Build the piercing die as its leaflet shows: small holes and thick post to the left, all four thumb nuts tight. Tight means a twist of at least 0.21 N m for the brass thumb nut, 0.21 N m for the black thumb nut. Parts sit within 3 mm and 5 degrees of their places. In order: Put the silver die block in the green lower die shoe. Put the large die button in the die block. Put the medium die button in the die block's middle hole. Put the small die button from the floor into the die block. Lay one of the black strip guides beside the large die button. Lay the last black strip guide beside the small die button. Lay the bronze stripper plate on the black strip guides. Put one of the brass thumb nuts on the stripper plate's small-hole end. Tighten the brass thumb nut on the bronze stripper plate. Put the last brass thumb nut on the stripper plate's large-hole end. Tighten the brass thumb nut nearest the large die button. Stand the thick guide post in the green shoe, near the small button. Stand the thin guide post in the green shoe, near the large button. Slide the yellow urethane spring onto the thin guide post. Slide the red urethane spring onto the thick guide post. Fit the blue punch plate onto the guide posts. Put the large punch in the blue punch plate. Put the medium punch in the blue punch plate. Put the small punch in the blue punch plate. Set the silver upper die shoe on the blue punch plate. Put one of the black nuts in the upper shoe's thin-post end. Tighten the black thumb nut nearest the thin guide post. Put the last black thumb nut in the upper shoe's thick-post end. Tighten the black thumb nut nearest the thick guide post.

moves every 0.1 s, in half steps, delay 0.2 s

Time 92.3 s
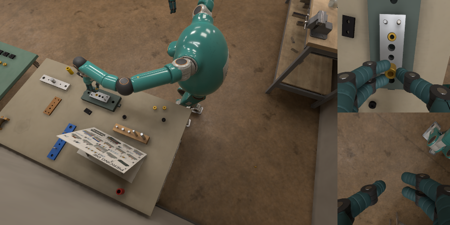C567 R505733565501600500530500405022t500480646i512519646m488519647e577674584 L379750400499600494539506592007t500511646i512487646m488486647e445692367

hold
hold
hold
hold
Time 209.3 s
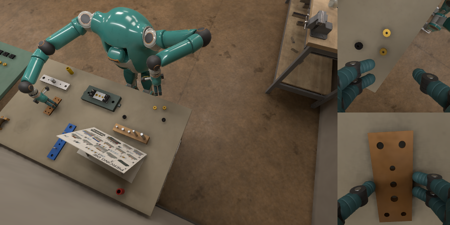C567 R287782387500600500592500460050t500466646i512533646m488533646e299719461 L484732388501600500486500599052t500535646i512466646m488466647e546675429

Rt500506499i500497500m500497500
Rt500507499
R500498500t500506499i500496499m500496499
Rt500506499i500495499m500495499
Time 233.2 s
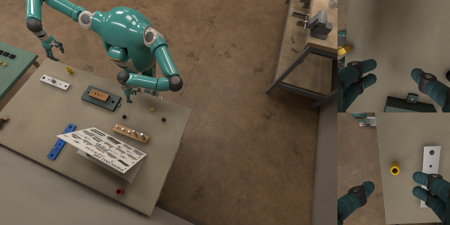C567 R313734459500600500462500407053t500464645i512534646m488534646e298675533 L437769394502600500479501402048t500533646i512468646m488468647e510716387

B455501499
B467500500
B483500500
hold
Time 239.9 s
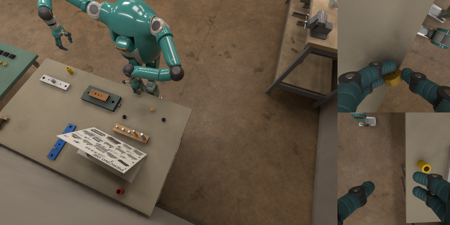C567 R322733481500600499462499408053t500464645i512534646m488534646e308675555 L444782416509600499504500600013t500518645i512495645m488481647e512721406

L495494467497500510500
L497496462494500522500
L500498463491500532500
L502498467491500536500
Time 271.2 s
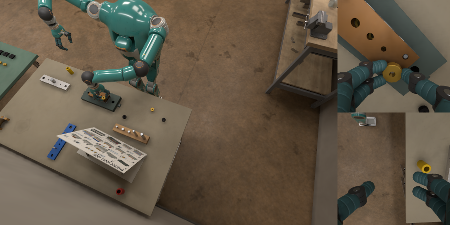C567 R322733481500600499462499408053t500464645i512534646m488534646e307675555 L388766391501600500594499535018t500518645i512483646m488483646e461707405

L500500500500382500500
L500500500502382499500e498510501
L498500501503382501500
L500500500500382500500
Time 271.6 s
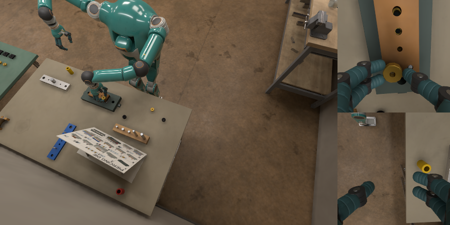C567 R322733481500600499462499408053t500464645i512534646m488534646e307675555 L387765392501600500541500591024t500521645i512480646m488479646e460707405

L499500498500382500500t500501500m500499500
L497500499500382500500
L499500498500384500500i500499500
L500500500501382502500t500501500
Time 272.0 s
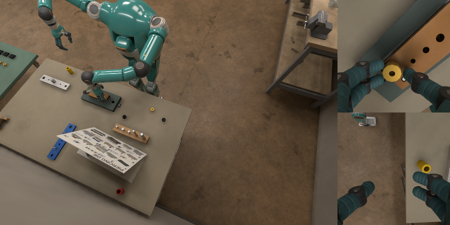C567 R322733481500600499462499408053t500464645i512534646m488534646e308675555 L387765392500600501455499589025t500522645i512479646m488479646e460709405

L500500500501382502500m500499500
L499500498502382499500t500501500
L499500498502382499500
L500500500500382500500e501512502
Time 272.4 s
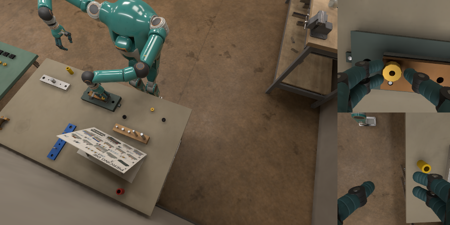C567 R322733481500600499462499408053t500464645i512534646m488534646e308675555 L387765392499600500402499521027t500523645i512478646m488478646e461710405

L502500499500382500500
L502500499501384502500
L502500499501382502500
L500500500502382499500
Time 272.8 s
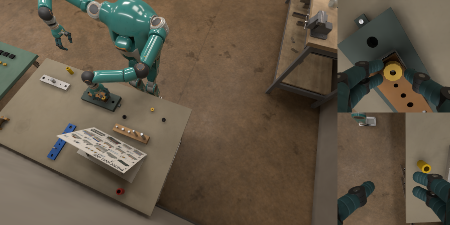C567 R322733481500600499462499408053t500464645i512534646m488534646e307675555 L387765391499600500422499437028t500523645i512478646m488478646e460712406

L500500500502382499500
L500500500500382500500
L502500499500382500500
L503500501501384502500
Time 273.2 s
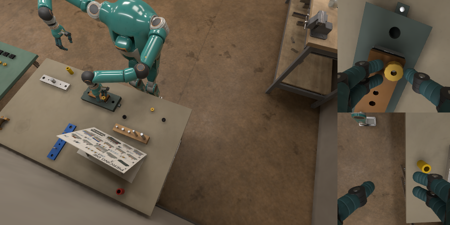C567 R322733481500600499462499408053t500464645i512534646m488534646e307675555 L387765391500600499500499400028t500523645i512478646m488478646e460713406

L501500502501382502500
L500500500502382499500
L500500500502390499500e495516504
L501500502500432500500
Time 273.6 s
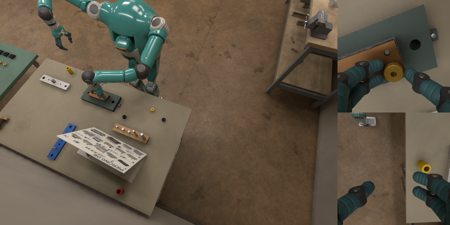C567 R322733481500600499462499408053t500464645i512534646m488534646e307675555 L388765391500600499578499438028t500523645i512478646m488478646e460714406

L501502502500476500500
hold
hold
Lt500496500i500504500m500504500
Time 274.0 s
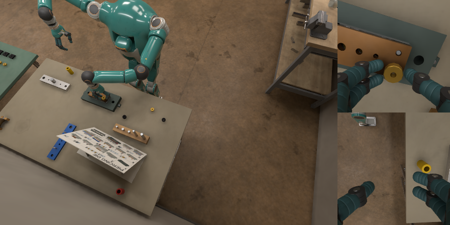C567 R322733481500600499462499408053t500464645i512534646m488534646e308675555 L388765392501600499599499485028t500523645i512478646m488478646e460717406

L501502497
L501502497500502500500t500496500i500505500m500504500
L502500499500510500500t500496500i500505500m500504500
L500500500500550500500t500501500i500500501m500504500
L499500498500594500500t500499500i500501500m500501500
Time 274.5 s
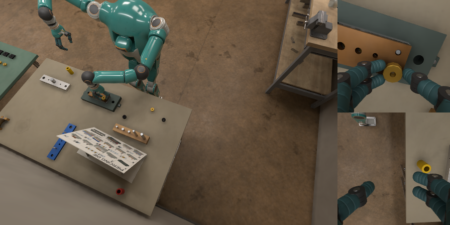C567 R322733481500600499462499408053t500464645i512534646m488534646e308675555 L388766391501600499599499485022t500520645i512481646m488481646e460717406

L499500498498614501500t500495498i500504498m500503499
L499500498498618501500t500490497i500508497m500506498
L500500500499618498500t500487495i500510496m500509497
L500500500499618498500t500487495i500511496m500510496
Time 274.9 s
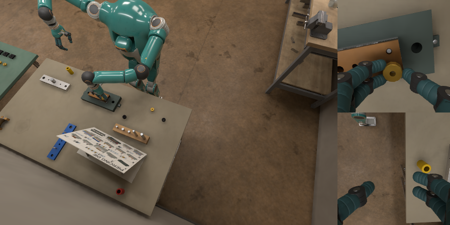C567 R322733481500600499462499408053t500464645i512534646m488534646e308675555 L388766391500600499573499432020t500520645i512482647m488483647e460715406

L498500501500618500500t500487494m500510496
L498498501498618501500t500486494i500511496m500510496
L500498500498618501500
L498498501499616498500t500486495
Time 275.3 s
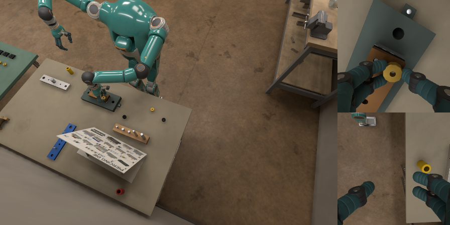C567 R322733481500600499462499408053t500464645i512534646m488534646e308675555 L387766391500600500494500400017t500518645i512483646m488484646e460713406

L498498501499618498500
L498498501498618501500
L500498500498618501500
L500500500498618501500
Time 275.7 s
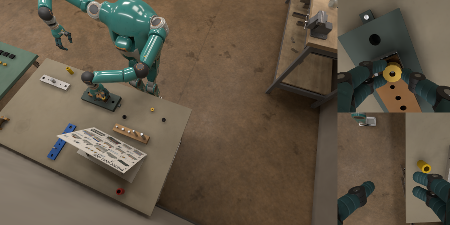C567 R322733481500600499462499408053t500464645i512534646m488534646e308675555 L387766391500600500418500443017t500518645i512483646m488484646e460711406

L500500500500618500500
L500498500500618500500
L500500500500618500500
L500500500498618501500
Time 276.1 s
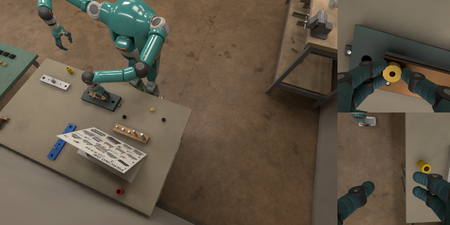C567 R322733481500600499462499408053t500464645i512534646m488534646e308675555 L387766392499600500401499516017t500517645i512483646m488484646e460710405

L500498500498618501500
L500498500497618499500
L500500500500618500500
L500500500500618500500
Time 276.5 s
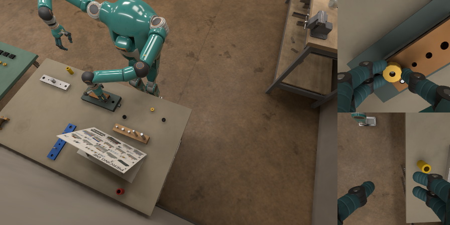C567 R322733481500600499462499408053t500464645i512534646m488534646e308675555 L387766392500600501461499592017t500517645i512483646m488484646e461709405

L500498500500618500500
L500500500500618500500
L500500500498618501500
L500498500498610501500
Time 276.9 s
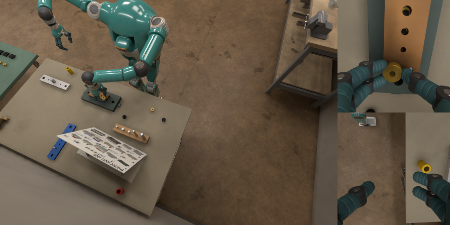C567 R322733481500600499462499408053t500464645i512534646m488534646e308675555 L388766392501600500547499588017t500517645i512483646m488484646e461708405

L500498500500568500500
L498500501500524500500
hold
hold
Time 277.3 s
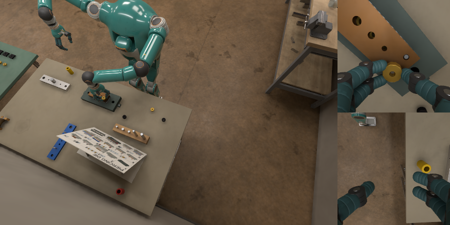C567 R322733481500600499462499408053t500464645i512534646m488534646e308675555 L388766391500600500594500534017t500517645i512483646m488484646e461707405

L499498503t500493497i500506498m500505498
L497496503501492497500t500501500i500501500m500501500
L497496503501452497500t500502500i500498500m500499500
L497498503500408500500t500502500i500497500m500497500e498508501
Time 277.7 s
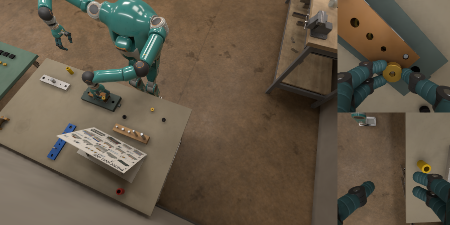C567 R322733481500600499462499408053t500464645i512534646m488534646e308675555 L388766391501600500594500533018t500518645i512483646m488483646e461707405

L499498503501388502500t500503500i500496500m500497500
L500500500501386502500
L502500499502384499500
L500502500502384499500m500500499
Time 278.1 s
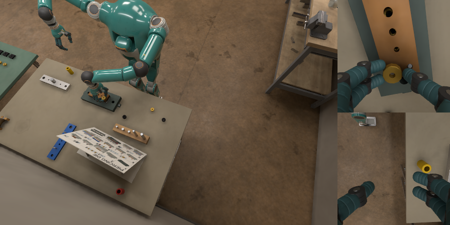C567 R322733481500600499462499408053t500464645i512534646m488534646e308675555 L387765392501600501553499585025t500521645i512480646m488479646e460708405

L498500501500386500500i500499500m500499500
L498500501500386500500t500501500
L500500500501386502500
L499500498501386502500
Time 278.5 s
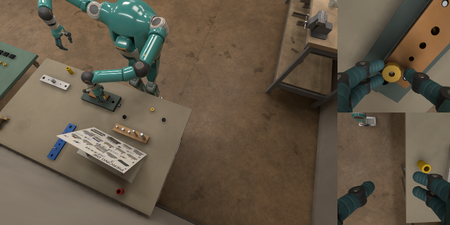C567 R322733481500600499462499408053t500464645i512534646m488534646e308675555 L387766392500600501469499595027t500523645i512479646m488478646e460708405

L499500498500384500500
L499500498502384499500e499510503
L500500500502384499500
L500500500500386500500m500499500
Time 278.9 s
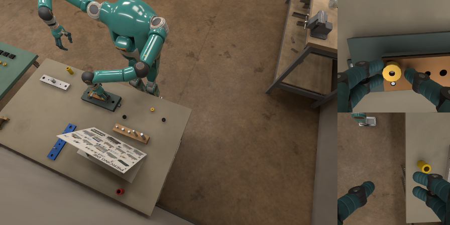C567 R322733481500600499462499408053t500464645i512534646m488534646e308675555 L387766392499600501407499538028t500523645i512478646m488478646e461709405

L499500498500386500500
L501500497501386502500
L500500500501386502500
L500500500500386500500
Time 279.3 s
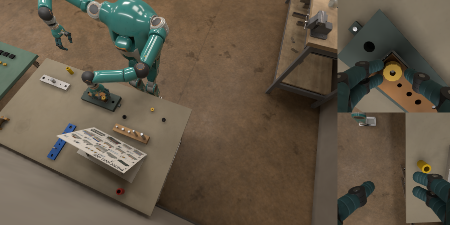C567 R322733481500600499462499408053t500464645i512534646m488534646e307675555 L387766391499600500411499454028t500523645i512478646m488477646e461711405

L500500500502386499500
L502500499502386499500
L502500499500386500500
L503500501500386500500e499514503
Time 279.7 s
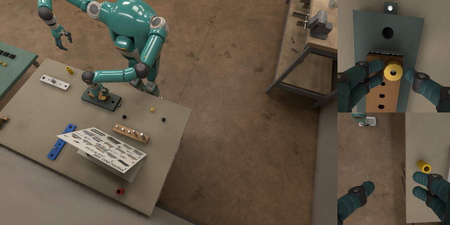C567 R322733481500600499462499408053t500464645i512534646m488534646e307675555 L387766391499600499467499406028t500523645i512478646m488477646e461712406

L501500502501386502500
L500500500501384502500
L500500500500384500500
L501500502502392499500
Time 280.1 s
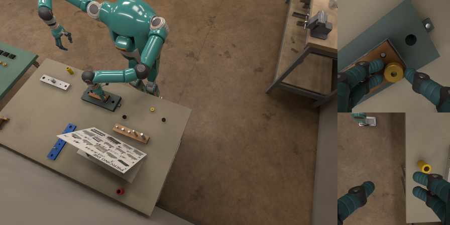C567 R322733481500600499462499408053t500464645i512534646m488534646e307675555 L387766391500600498560499420028t500523645i512478646m488477646e460714406

L501500502503434501500
L500500500500478500500
hold
L500500500500500500500
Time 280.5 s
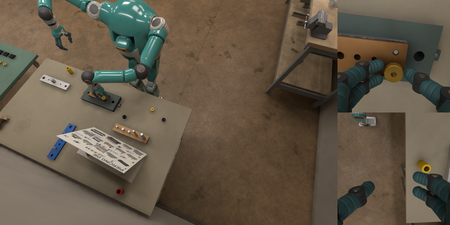C567 R322733481500600499462499408053t500464645i512534646m488534646e307675555 L388766392501600499595499470028t500523645i512478646m488477646e460715406

Lt500496500i500504500m500504500
L501500497t500495500i500505500m500505500
L501502497500502500500
Lt500495500i500505500m500505500
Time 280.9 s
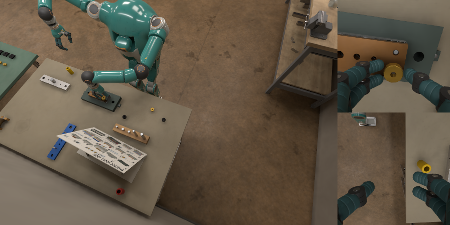C567 R322733481500600499462499408053t500464645i512534646m488534646e307675555 L388766392501600499595499470026t500522645i512479646m488479647e460715406

L502500499500510500500t500501500i500499500m500505500
L502500499500550500500t500495499i500503499m500503499
L499500498498594501500t500485494i500512496m500511496
L500500500500614500500t500476488i500520492m500517492
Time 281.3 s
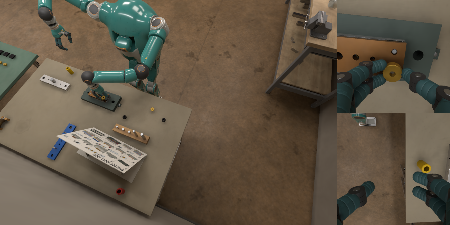C567 R322733481500600499462499408053t500464645i512534646m488534646e307675555 L388766391501600499594499467020t500519646i512482647m488482647e460715406

L500500500499618498500t500473486i500522491m500520491
L498500501497618499500m500520491
L498498501498618501500i500522491m500520492
L498498501500618500500
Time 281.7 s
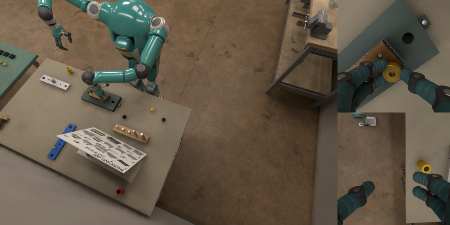C567 R322733481500600499462499408053t500464645i512534646m488534646e307675555 L388766391500600499532499405016t500517645i512484646m488484646e460714406

L498498501499618498500
L498498501497618499500
L499498503498618501500
L499498503500620500500
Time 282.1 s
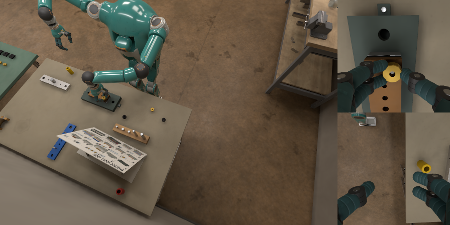C567 R322733481500600499462499408053t500464645i512534646m488534646e307675555 L387766391499600499447499415015t500517645i512484646m488484646e461712406

L499498503500614500500
L501498502498590501500
L501498502498562501500
L500498500500550500500
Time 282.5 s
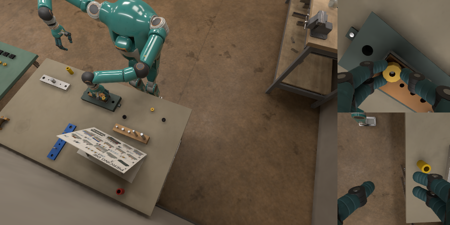C567 R322733481500600499462499408053t500464645i512534646m488534646e307675555 L387766391499600500401499485015t500517645i512484646m488484646e461710405

L500498500500548500500
L500498500500548500500
L500498500500548500500
L501498502500548500500
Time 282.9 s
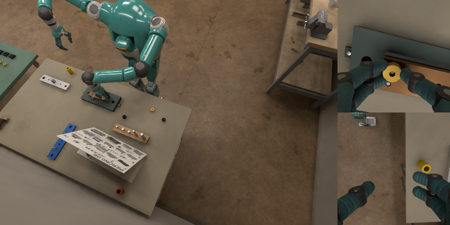C567 R322733481500600499462499408053t500464645i512534646m488534646e307675555 L387766391499600501402499519015t500517645i512484646m488484646e461710405

L501498502500548500500
L500498500500548500500
L500498500500548500500
L500498500499548503500
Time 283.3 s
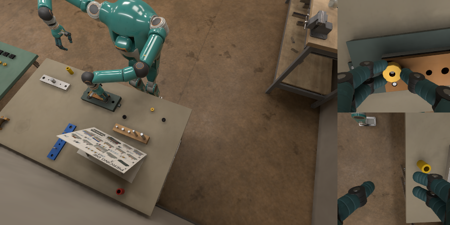C567 R322733481500600499462499408053t500464645i512534646m488534646e307675555 L387766392500600501415499553015t500517645i512484646m488484646e460709405

L500498500501548502500
L500498500500548500500
L500498500500550500500
L500498500500550500500
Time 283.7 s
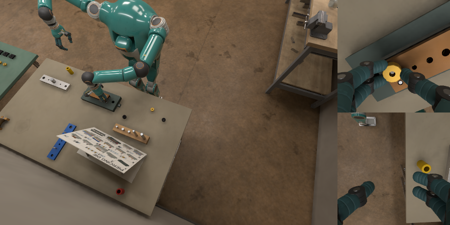C567 R322733481500600499462499408053t500464645i512534646m488534646e307675555 L387766392500600501444499583015t500517645i512484646m488484646e461709405

L500498500500548500500
L500498500500548500500
L500498500500548500500
L500498500500536500500
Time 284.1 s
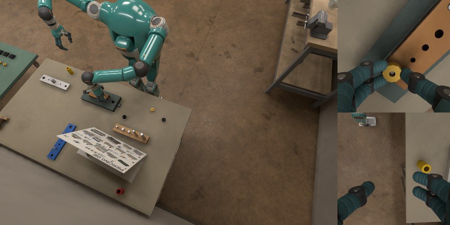C567 R322733481500600499462499408053t500464645i512534646m488534646e307675555 L387766392501600501477499597016t500517645i512484646m488484646e460708405

L500498500500524500500
L500498500500518500500
L500500500500492500500
hold
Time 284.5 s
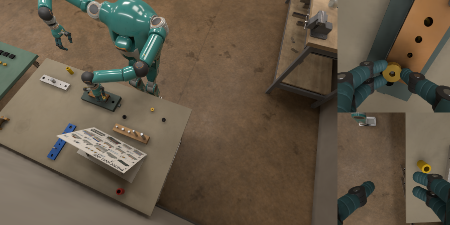C567 R322733481500600499462499408053t500464645i512534646m488534646e307675555 L388766392501600501501499600016t500517645i512484646m488484646e460708405

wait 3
L500498500t500486495i500512496m500510497
L499498498t500501500i500501500m500501500
L497498499500498500500t500502500i500499500m500499500
L498498501498490501500t500502500i500497500m500497500
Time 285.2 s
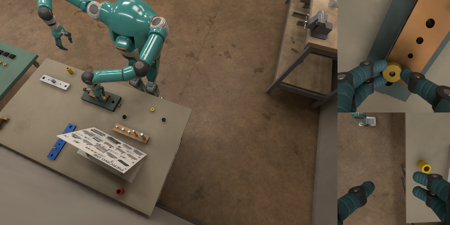C567 R322733481500600499462499408053t500464645i512534646m488534646e307675555 L388766392501600501496499600016t500517645i512484647m488484646e460708405

L498500501500454500500t500502500i500496500m500496500
L498500501500422500500
L500500500500442500500t500502499m500498499
L500500500500478500500i500498500
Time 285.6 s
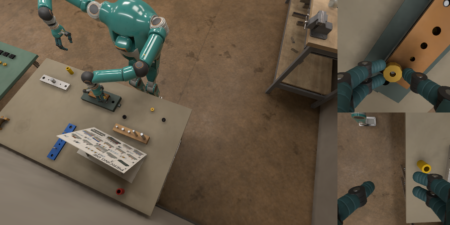C567 R322733481500600499462499408053t500464645i512534646m488534646e307675555 L387766392501600501472500596023t500521645i512480647m488480647e460708405

Lt500501500m500499500
Lt500501501m500498501
Lt500498501i500505500m500502501
Lt500496501m500504501
L501500502500502500500t500495500i500506500m500505500
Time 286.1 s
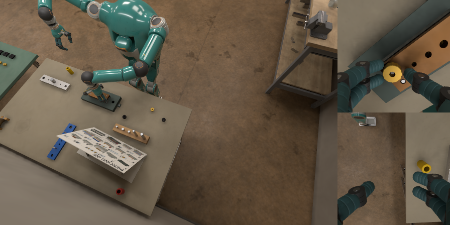C567 R322733481500600499462499408053t500464645i512534646m488534646e307675555 L387766392501600500455500589027t500523645i512478647m488478646e460708406

Lt500495500i500501500m500506500
L501500502500504500500t500498499i500503499m500502499
L501500502500510500500t500488495i500511496m500509496
L502500499500516500500t500479490i500519492m500517493
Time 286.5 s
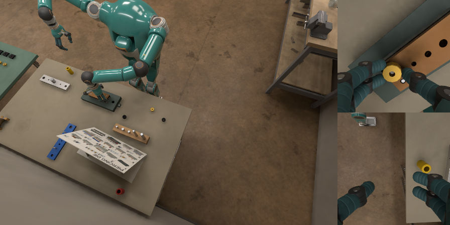C567 R322733481500600499462499408053t500464645i512534646m488534646e307675555 L387766392501600500456500590021t500519646i512481647m488481647e460708406

L502500499500520500500
L500498500500520500500i500518493
L500498500500520500500m500514495
L501498502500522500500t500478490i500519492m500515494
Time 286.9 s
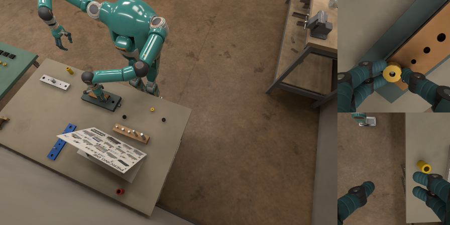C567 R322733481500600499462499408053t500464645i512534646m488534646e307675555 L387766392501600500466500594017t500517645i512482646m488484646e460708405

L501498502500522500500t500476488i500521491m500517493
L500498500500520500500t500474487i500524490m500519492
L500498500500520500500
L500498500500520500500
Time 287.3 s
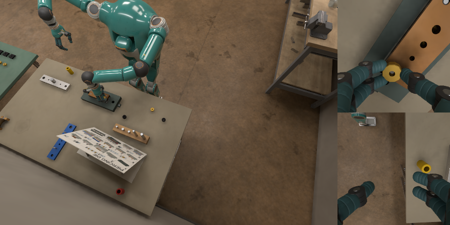C567 R322733481500600499462499408053t500464645i512534646m488534646e307675555 L388766392501600500483500599016t500516645i512482646m488485646e460708405

L498498501500516500500
L498498501500512500500
L498498501500510500500
L498498501500508500500
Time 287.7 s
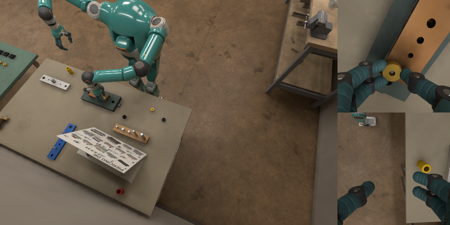C567 R322733481500600499462499408053t500464645i512534646m488534646e307675555 L388766392501600500495500600015t500516645i512482646m488486646e460708405

L498498501500508500500
L500500500500500500500
hold
hold
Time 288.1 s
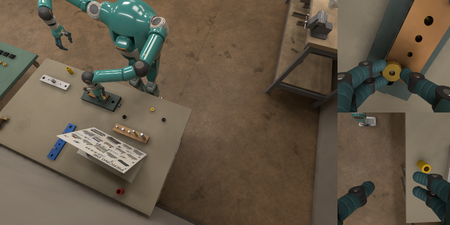C567 R322733481500600499462499408053t500464645i512534646m488534646e307675555 L388766392501600500499500600015t500516645i512482647m488486646e460708405

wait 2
Lt500477489i500522491m500515494
Lt500489496i500510497m500507498
Lt500501500i500499500m500499500
Lt500502500i500498500m500498500
Lt500503500i500498500m500497500
Lt500503500i500497500m500496500
